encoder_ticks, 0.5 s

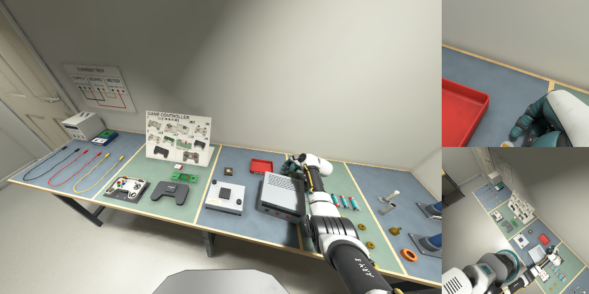R joints 39 22 52 42 -55 2, 633 -373 31, 10 42 -90, 97 -24 -1, 16, tips 15 25 125, 15 68 125, 6 44 74, -10 40 66, -21 39 60. Torso joints 380. Base. Camera 87 -6 691, 75 -1 -66, -1 -100 0
2488,2300,2644,2524,1424,2065,16,15,25,125,15,68,125,6,44,74,-10,40,66,-21,39,60,380,0,0,2048

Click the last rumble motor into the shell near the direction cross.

2489,2295,2635,2521,1433,2062,9,15,31,125,15,64,125,6,43,74,-10,40,66,-21,39,60,380,0,0,2048
